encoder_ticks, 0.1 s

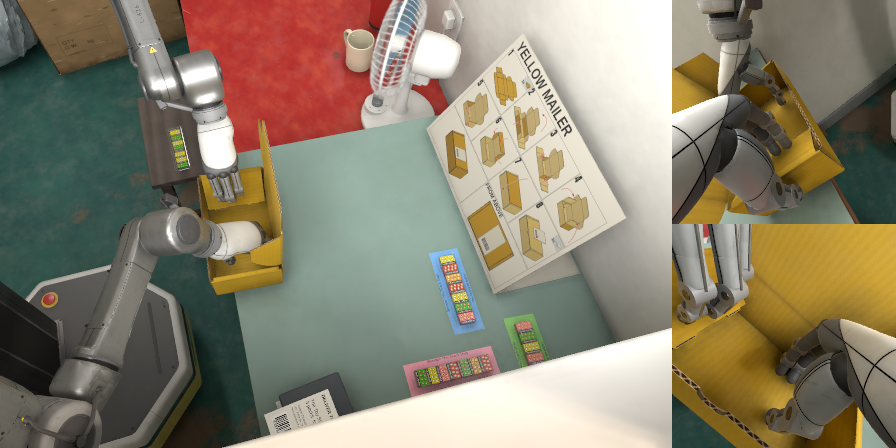R joints 14 23 -59 103 -8 -71 65, 495 -72 799, -2 1 -100, 100 7 -2, 40, tips 14 22 134, 24 79 136, 6 78 135, -11 79 131. L joints 55 48 -96 109 60 -24 -15, 491 81 835, 9 -1 -100, 5 100 0, 45, tips 14 -23 134, 25 -84 136, 6 -84 135, -11 -77 132. Torso joints 864. Base. Camera 499 -553 1823, 17 43 -89, 96 -29 4
2203,2314,1376,3223,1952,1237,2784,40,14,22,134,24,79,136,6,78,135,-11,79,131,2674,2590,955,3285,2732,1773,1872,45,14,-23,134,25,-84,136,6,-84,135,-11,-77,132,864,0,0,2048

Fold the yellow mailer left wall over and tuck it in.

2204,2312,1374,3206,1973,1231,2779,39,14,23,134,23,76,136,6,77,136,-11,79,131,2676,2586,953,3278,2731,1769,1872,42,15,-27,134,25,-83,135,6,-84,136,-11,-73,132,863,0,0,2048
